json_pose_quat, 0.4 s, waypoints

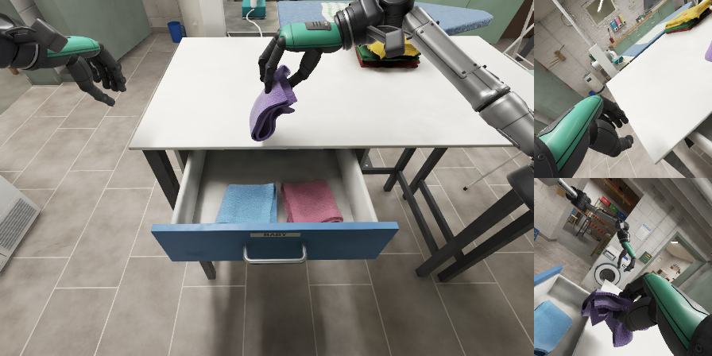R 576 -15 1033, -1 47 -88, 0 88 47, 7, tips 17 34 125, 23 56 126, 4 55 124, -12 50 120, -27 51 109. L 589 298 1014, 19 -11 -97, -96 20 -21, 22, tips 15 -28 125, 21 -65 125, 4 -66 125, -13 -66 122, -27 -69 109. Base. Head 0 42. Camera 141 0 1284, 65 0 -76, 0 -100 0
{"right": {"position": [0.576, -0.015, 1.033], "rotation": [0.003, 0.002, -0.970, -0.241], "gripper": 0.007, "thumb": [0.017, 0.034, 0.125], "index": [0.023, 0.056, 0.126], "middle": [0.004, 0.055, 0.124], "ring": [-0.012, 0.050, 0.120], "little": [-0.027, 0.051, 0.109]}, "left": {"position": [0.589, 0.298, 1.014], "rotation": [0.041, -0.623, 0.774, -0.105], "gripper": 0.022, "thumb": [0.015, -0.028, 0.125], "index": [0.021, -0.065, 0.125], "middle": [0.004, -0.066, 0.125], "ring": [-0.013, -0.066, 0.122], "little": [-0.027, -0.069, 0.109]}, "base": [0.000, 0.000, 0.000], "head": [-0.002, 0.734]}

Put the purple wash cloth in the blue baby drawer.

{"right": {"position": [0.482, 0.057, 1.007], "rotation": [0.002, 0.008, -0.976, -0.217], "gripper": 0.000, "thumb": [0.021, 0.074, 0.104], "index": [0.019, 0.034, 0.115], "middle": [0.005, 0.045, 0.120], "ring": [-0.011, 0.049, 0.120]}, "left": {"position": [0.589, 0.299, 1.014], "little": [-0.027, -0.068, 0.109]}}
